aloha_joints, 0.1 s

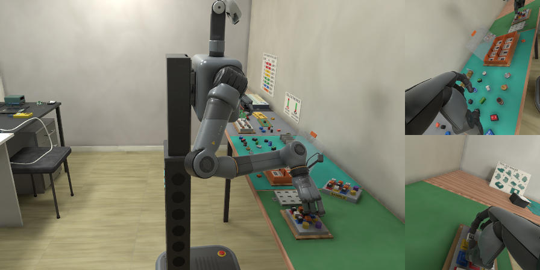R joints -29 29 -13 125 -22 -95 122, 335 -424 53, 27 -9 -96, -19 -98 4, 4, tips 17 31 107, 25 58 109, 6 45 65, -13 42 58. L joints -36 28 38 142 75 -87 -38, 301 398 171, 1 0 -100, -79 61 -1, 27, tips 17 -17 107, 27 -76 109, 6 -44 75, -13 -40 67. Torso joints 737. Base. Camera -183 -1232 644, 14 93 -34, 99 -14 2
[-0.635, 0.492, 0.659, 2.481, 1.308, -1.522, -0.668, 0.28, 0.017, -0.017, 0.107, 0.027, -0.076, 0.109, 0.006, -0.044, 0.075, -0.013, -0.040, 0.067, -0.513, 0.502, -0.221, 2.183, -0.377, -1.658, 2.135, 0.04, 0.017, 0.031, 0.107, 0.025, 0.058, 0.109, 0.006, 0.045, 0.065, -0.013, 0.042, 0.058, 0.737, 0.000, 0.000, 0.000]

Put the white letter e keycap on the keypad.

[-0.635, 0.492, 0.659, 2.481, 1.308, -1.521, -0.669, 0.28, 0.017, -0.016, 0.107, 0.027, -0.076, 0.109, 0.006, -0.044, 0.075, -0.013, -0.040, 0.066, -0.504, 0.485, -0.227, 2.153, -0.392, -1.672, 2.159, 0.00, 0.018, 0.035, 0.106, 0.025, 0.054, 0.107, 0.006, 0.045, 0.066, -0.013, 0.042, 0.058, 0.737, 0.000, 0.000, 0.000]
